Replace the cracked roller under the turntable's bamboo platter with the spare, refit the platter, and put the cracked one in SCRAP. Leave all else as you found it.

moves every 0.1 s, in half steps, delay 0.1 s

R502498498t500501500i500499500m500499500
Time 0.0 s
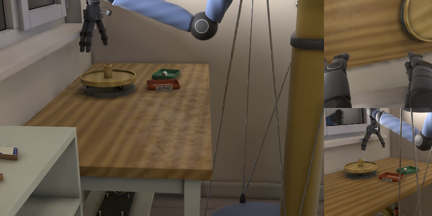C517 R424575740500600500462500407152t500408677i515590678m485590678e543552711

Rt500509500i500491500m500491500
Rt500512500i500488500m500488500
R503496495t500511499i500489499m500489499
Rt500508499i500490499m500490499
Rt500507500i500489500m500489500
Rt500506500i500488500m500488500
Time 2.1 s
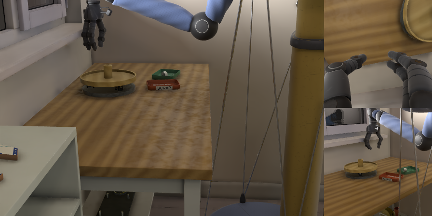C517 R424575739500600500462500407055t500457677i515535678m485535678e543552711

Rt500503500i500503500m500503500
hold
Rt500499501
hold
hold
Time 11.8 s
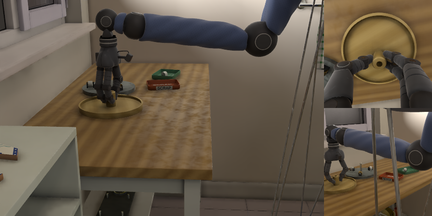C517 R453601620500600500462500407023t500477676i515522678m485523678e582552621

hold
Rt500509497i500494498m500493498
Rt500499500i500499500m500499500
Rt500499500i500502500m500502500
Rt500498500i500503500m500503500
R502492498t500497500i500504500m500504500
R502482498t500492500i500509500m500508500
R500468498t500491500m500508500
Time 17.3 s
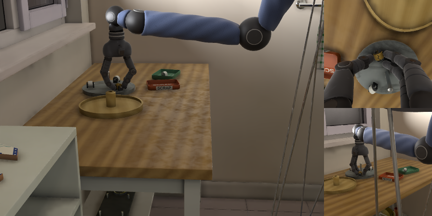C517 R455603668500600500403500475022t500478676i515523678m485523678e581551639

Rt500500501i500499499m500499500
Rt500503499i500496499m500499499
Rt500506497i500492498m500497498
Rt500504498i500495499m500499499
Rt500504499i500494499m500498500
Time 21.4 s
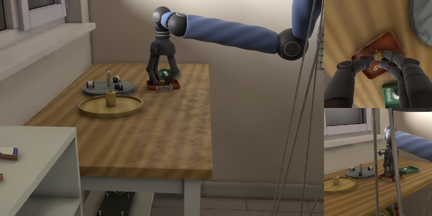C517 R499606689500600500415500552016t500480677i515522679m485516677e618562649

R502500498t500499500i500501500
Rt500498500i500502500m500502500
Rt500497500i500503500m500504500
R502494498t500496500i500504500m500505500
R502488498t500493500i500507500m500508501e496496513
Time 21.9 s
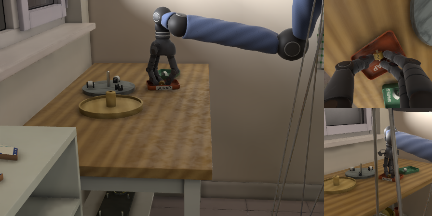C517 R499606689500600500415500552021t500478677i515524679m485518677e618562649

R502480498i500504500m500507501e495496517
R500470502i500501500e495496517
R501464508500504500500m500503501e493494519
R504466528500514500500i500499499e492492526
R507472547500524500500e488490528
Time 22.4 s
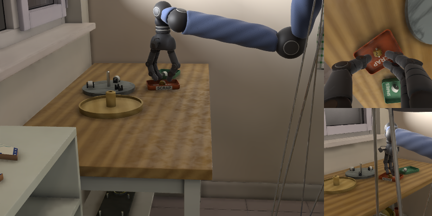C517 R499600691500600500416500554033t500471677i515528679m485526678e618561653

R508478566500532498500m500501500
R510484577500536498500
R510488581500538500500
R512490581502540500500
R512492579502538500500
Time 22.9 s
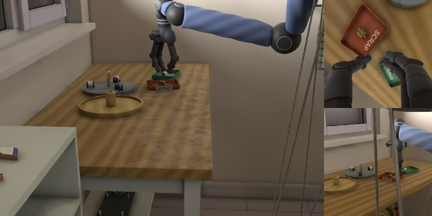C517 R502596711500600499437500578034t500471677i515528678m485527678e615558662

R512496579502538500500
R509500570500534500500
R509506557502528500500
R505512534502518500500
R502512516
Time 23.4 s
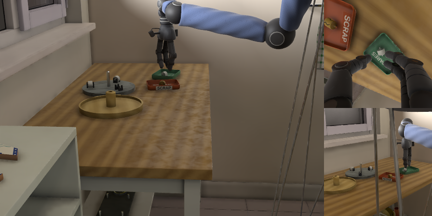C517 R504597730500600499464501593034t500471677i515528678m485527678e612555669

R500504502502502500500
R502498498
hold
hold
hold
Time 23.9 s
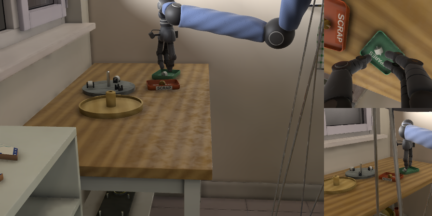C517 R504598731500600500466500594034t500471677i515528678m485527678e611555669

hold
hold
hold
hold
hold
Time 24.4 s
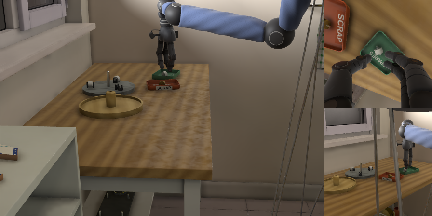C517 R504598731500600500466500594034t500471677i515528678m485527678e611555669

hold
hold
hold
hold
hold
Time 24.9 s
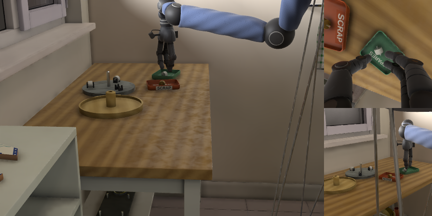C517 R504598731500600500466500594034t500471677i515528678m485527678e611555669

hold
hold
hold
hold
hold
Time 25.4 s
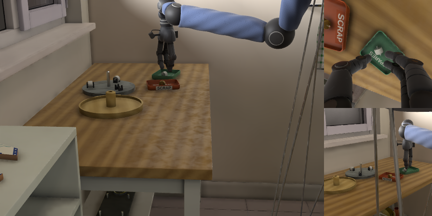C517 R504598731500600500466500594034t500471677i515528678m485527678e611555669

R500500498
R497502496500498502500
R497504496
R497506496500498500500
R500508498
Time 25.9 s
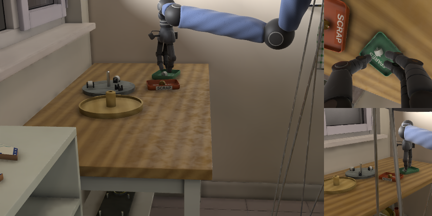C517 R504600731500600500465500594034t500471677i515528678m485527678e611555668

R502508498
R502508498
R502506498
R500506498
R500508498
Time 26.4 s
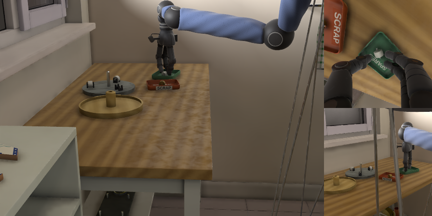C517 R504603731500600500464500593034t500471677i515528678m485527678e610555666

R502508498
R502508498
R502506498
R502506498
R502506498
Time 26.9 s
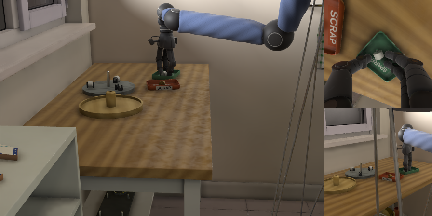C517 R504606731500600500464500593034t500471677i515528678m485527678e609556665

R502496498
hold
hold
hold
hold
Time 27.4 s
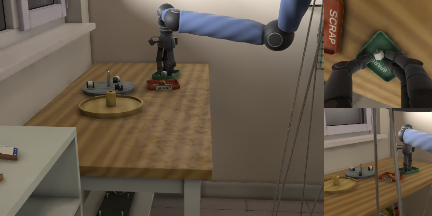C517 R504606731500600500464500593034t500471677i515528678m485527678e609556665

hold
Rt500503500i500498500m500498500
R500496498t500505500i500490500m500495500
Rt500505500
Rt500505500i500495500m500495500
Rt500505500i500497500m500495500
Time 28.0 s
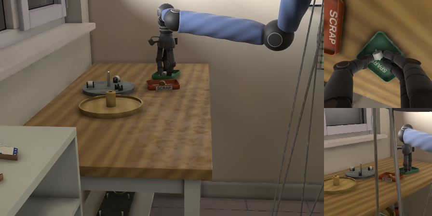C517 R504606731500600500464500593024t500475677i515521678m485524678e609556664

Rt500501500i500499500m500499500
Rt500504498i500495498m500497499
Rt500508497i500491497m500495498
Rt500511495i500489496m500493497
Rt500510497
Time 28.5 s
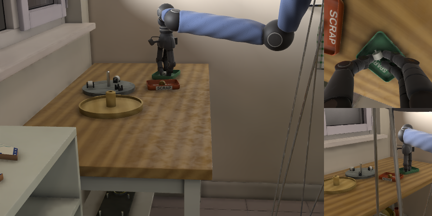C517 R504606731500600500464500593019t500478676i515520678m485519677e609556664

Ri500488497m500496499
Ri500488496
Rt500509497i500487496
Ri500486496m500499500
R502490498
R502484498
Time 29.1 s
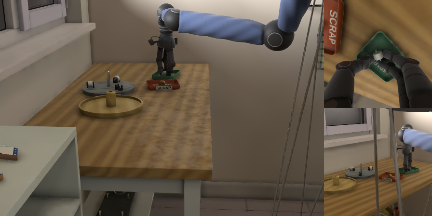C517 R504606731500600500464500593014t500480676i515521678m485512675e609556664

R499472496
R499464494500498500500
R489462483500490500500
R477466467500480500500
R462468447500466500500
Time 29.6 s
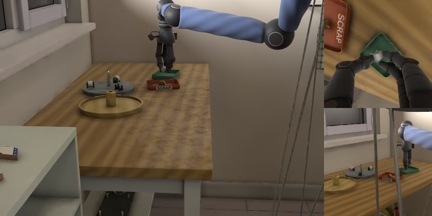C517 R503599729500600500461500592014t500480676i515520679m485512675e610555668

R449472433500456500500
R439474420500448500500
R432478409500440500500
R429480406500438500500
R429484404498438502500
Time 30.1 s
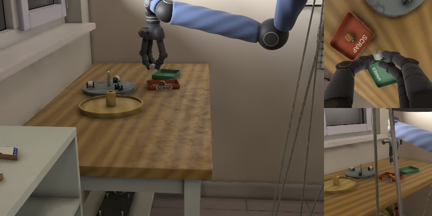C517 R488593711501600500426500568014t500480676i515520679m485512675e602554662

R429486404498436502500
R429488404500436502500t500508498i500486495
R429492408500438502500
R432498409498440500500
R439500416498446500500
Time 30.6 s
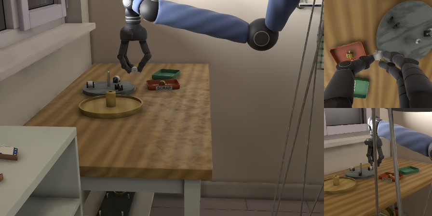C517 R468591686500600501401500515014t500480676i515520679m485512675e590553650

R449506429500456502500
R462512449500468502500
R474516463498478502500
R489518479498488502500
R498516490500494502500
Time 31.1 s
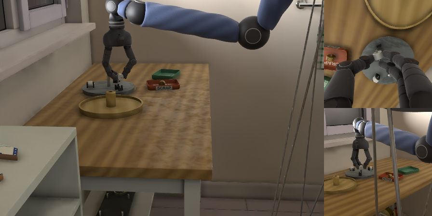C517 R456594670501600500403501478014t500480676i515520679m485512675e580550641

R502510498
hold
hold
hold
R502498498
R502500498
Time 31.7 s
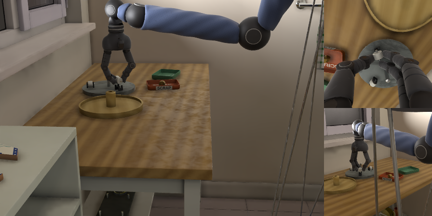C517 R455596668500600500403500475014t500480676i515520679m485512675e581550639

R500502498
R500504498
R502504498
R502504498
R500506498
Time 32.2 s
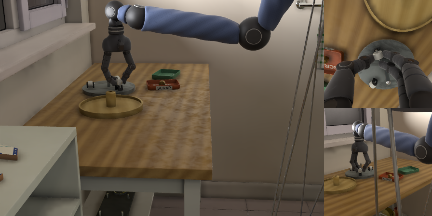C517 R455598668500600500403500475014t500480676i515520679m485512675e581550639

R500506498
R502508498
R502508498
R502508498
R502508498
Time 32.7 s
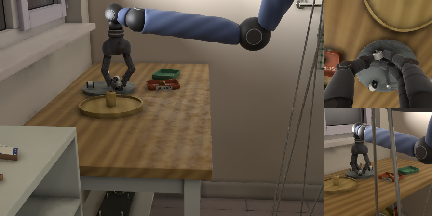C517 R455601668500600500403500475014t500480676i515520679m485512675e581551639

R502508498
R502506500
R502496498
R502496498
Rt500507497i500485494
hold
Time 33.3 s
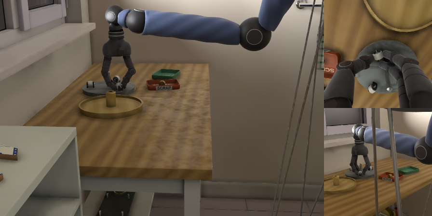C517 R455602668500600500403500475013t500480676i515520679m485512675e581551638

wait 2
Rt500507498i500486495
R502498500t500503499i500493498
Rt500499500i500501500
Rt500498500i500502500m500502500
Rt500497500i500502500m500503500
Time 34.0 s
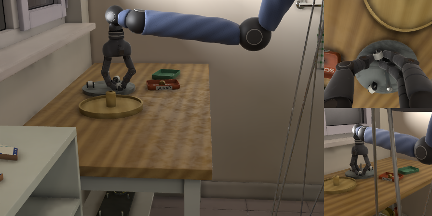C517 R455602668500600500403500475015t500479676i515522679m485512675e581551638

R500496500t500496500i500503499m500505500
R500492498t500494500i500506499m500510501
R502486498m500510502
R502480498i500503500m500509502
R501468496t500492500i500507500m500512502
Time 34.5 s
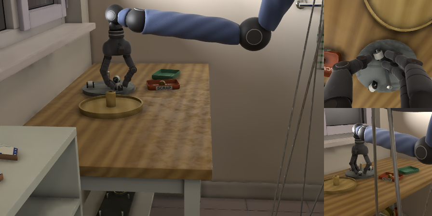C517 R455601669500600500403500475030t500473676i515528678m485522677e581551639

R500458490
R499454470i500505500
R499460443
R497466415m500502500
R497472399
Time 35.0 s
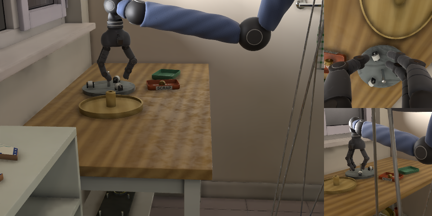C517 R455591660500600500403500475045t500465676i515534678m485532678e581550638

R497476387
R496482383
R497488389
R497496401
R498502417
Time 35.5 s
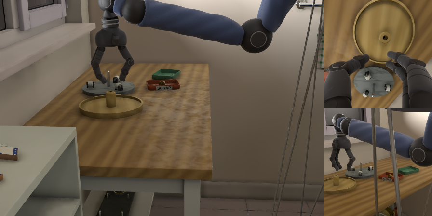C517 R454587631500600501403500475046t500465676i515534678m485534678e580551630

R498506436
R500510462
R501512482
R503508493
hold
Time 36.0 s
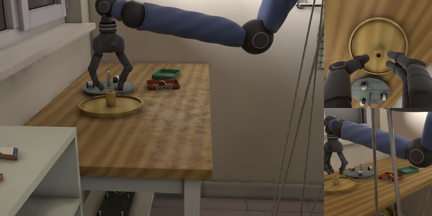C517 R453590620500600500403500475046t500465676i515534678m485534678e580551625

hold
hold
hold
hold
hold
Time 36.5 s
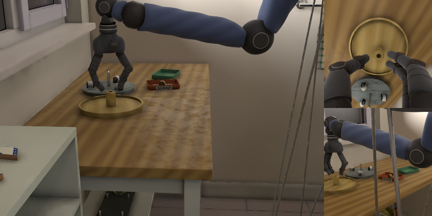C517 R453590620500600500403500475046t500465676i515534678m485534678e580551625

hold
hold
hold
hold
hold
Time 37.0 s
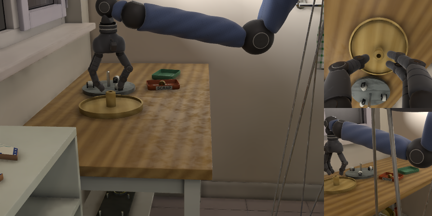C517 R453590620500600500403500475046t500465676i515534678m485534678e580551625

hold
hold
hold
hold
hold
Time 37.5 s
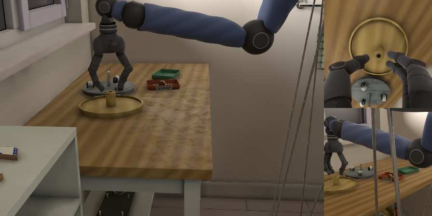C517 R453590620500600500403500475046t500465676i515534678m485534678e580551625

hold
hold
hold
hold
R499504496
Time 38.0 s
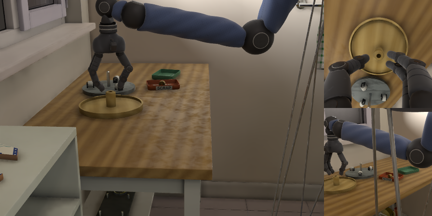C517 R453590620500600500403500475046t500465676i515534678m485534678e580551625

R499512494
R501522496
R502530498t500504500i500495500m500496500
R502534498t500512500i500488500m500488500
R500534498i500488500m500488500
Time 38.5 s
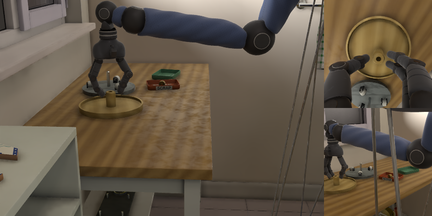C517 R453596619500600500403500475042t500467676i515532678m485532678e581552624

R502526498t500511500i500489500m500488500
R502516498t500503499i500498499m500499499
Rt500509496i500495497m500495497
Rt500517492i500490495m500490495
Rt500518493i500489496m500488496
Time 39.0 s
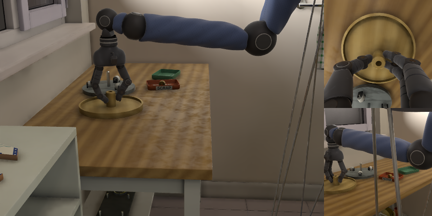C517 R453601619500600500403500475025t500475676i515522677m485523677e582552623

Rt500518493i500488496m500486496
hold
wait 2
R502492498
R502482498
R500466498
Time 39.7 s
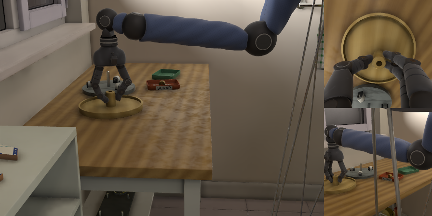C517 R453601619500600500403500475023t500477676i515522677m485523677e582552623

R498452502
R498444516
R497438533
R493440558
R489446576
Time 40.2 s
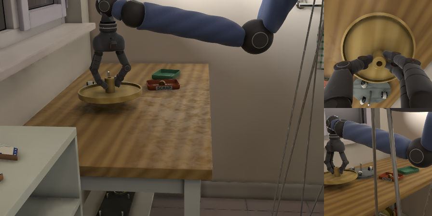C517 R452588625500600500403500475023t500477676i515522677m485523677e580551626

R487454587
R486458593
R488466593e474480542
R488470595
R486474597
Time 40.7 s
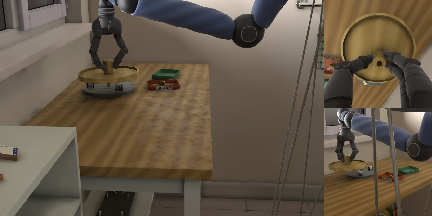C517 R449578649500600500403500475023t500477675i515522677m485523678e574547634

R486480597
R488486593
R491496584
R492504566
R493512550
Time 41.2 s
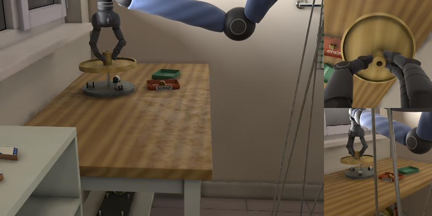C517 R445575675500600499403500475023t500477675i515522677m485523678e568542644

R498512525
R499512508
R502506498
hold
hold
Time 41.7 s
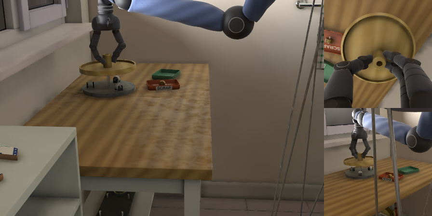C517 R444579680500600500403500475023t500477675i515522677m485523678e568541646

hold
R502500498
R502506500
R502512500
R500514498
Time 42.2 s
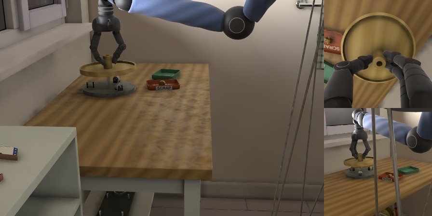C517 R445581680500600500403500475023t500477675i515522677m485523678e568541646

R499518496
R502522498t500517494m500485495
R502524498
R502522498
R502520498
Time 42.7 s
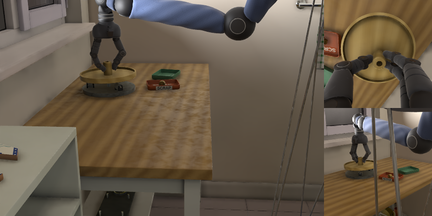C517 R444588680500600500403500475023t500477676i515522677m485523678e569542645

R502514498
R502506498
hold
hold
hold
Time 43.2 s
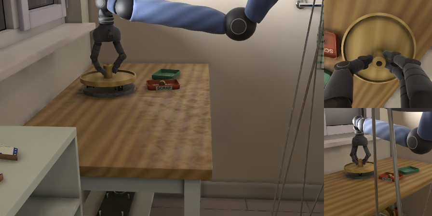C517 R444590680500600500403500475023t500477676i515522677m485523677e569542645

Rt500509497i500494498m500492497
Rt500501500i500499500m500499500
R502500498t500499500i500502500m500502500
R502498498t500497500i500503500m500503500
R504494497t500497500i500504500m500504500
R504484497t500492500i500509500m500508500
R502468498t500484500i500517500m500516500
R502452498t500477500i500523500m500522500
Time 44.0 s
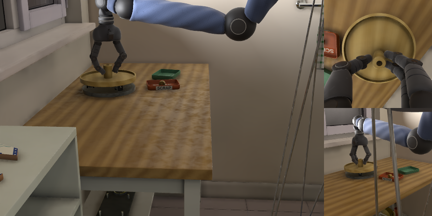C517 R445589680500600500403500475033t500471676i515527677m485528678e569542645

R502438498t500474500i500527500m500526500
R500428498t500479500i500521500m500521500
R500422498i500513500m500513500
R502424498
R502436498
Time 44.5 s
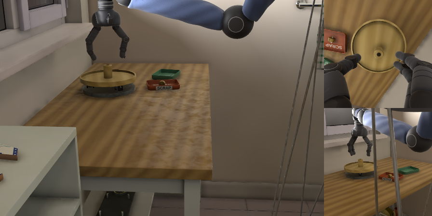C517 R444573680499600500403500475096t500440676i515558678m485558678e567540647

R502448498
R502464498
R501476496
R499488496
R500494498
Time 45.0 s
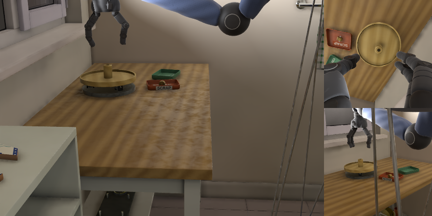C517 R445561680500600500403500475099t500438676i515560678m485560678e564538648

hold
hold
hold
hold
hold
